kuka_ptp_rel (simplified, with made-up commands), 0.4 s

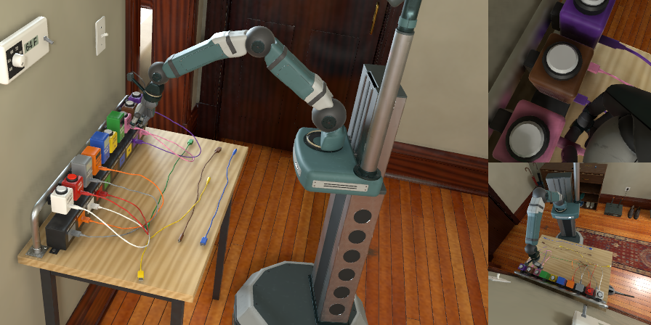R joints 8 44 79 42 111, 722 -90 129, 49 51 -71, -24 -70 -67, 0, tips 15 38 106, 19 56 109, 6 45 63. Torso joints 628. Base. Camera 477 1705 1216, -8 -83 -55, -99 2 11

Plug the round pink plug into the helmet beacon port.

PTP_REL {A1 0.05, A2 1.43, A3 -2.43, A4 0.80, A5 0.04}
SET_base({forward -0.3, left 0.0, turn_left 0.01})
